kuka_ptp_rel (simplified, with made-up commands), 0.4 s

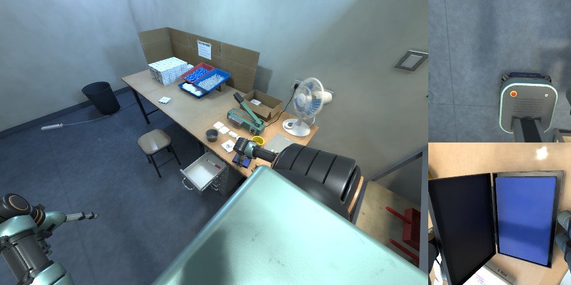R joints -19 46 94 17 -70 -93, 354 -575 284, 12 -44 -89, -23 86 -45, 113, tips 0 -65 149, 12 65 150, -12 65 149. L joints 28 0 88 0 -115 90, 545 237 428, 0 0 -100, 0 -100 0, 126, tips 0 75 145, 12 -74 147, -12 -74 147. Torso joints 792. Camera 108 -57 1034, 46 -47 -75, -71 -70 0

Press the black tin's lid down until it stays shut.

R: PTP_REL {A1 -0.47, A2 -4.10, A3 2.29, A4 -9.73, A5 -1.98, A6 1.99}
R: GRIP(111.3)
R: SET_thumb({thumb_x 0.0, thumb_y 1.4, thumb_z -0.7})
R: SET_index({index_x 0.0, index_y -2.3, index_z -0.2})
R: SET_middle({middle_x 0.0, middle_y -1.2, middle_z -0.2})
